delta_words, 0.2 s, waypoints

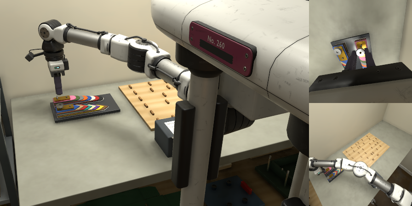R -353 539 1163, 1 100 -1, -37 1 93, 24. Base. Camera 620, 0 45 89, 100 -1 0

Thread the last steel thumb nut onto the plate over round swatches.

R left 9 down 4 away 1 cw 1 close 9 B500500500
